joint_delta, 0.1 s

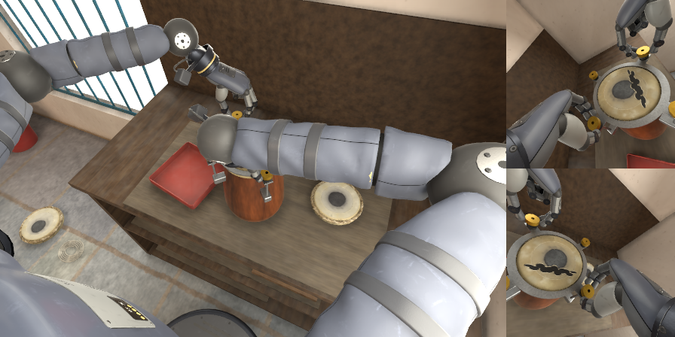R joints 101 25 -100 121 64 -98 119, 468 -66 298, 0 1 -100, 92 -40 -1, 23, tips 17 27 124, 23 66 125, 6 65 125, -10 43 56, -22 42 51. L joints 91 33 -91 79 107 -57 -27, 611 81 300, -1 1 -100, -37 93 1, 26, tips 15 -26 124, 24 -67 125, 6 -67 125, -10 -40 65, -21 -39 58. Torso joints 749. Base. Camera 143 -209 789, 53 29 -80, 43 -90 -4

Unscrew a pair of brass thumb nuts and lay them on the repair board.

R551416443418637454718499t500501500i500500500m500497499r500500500l500500500 L438432609359562323195499t500500500m500500500r500500500l501500500 T502 B500500500
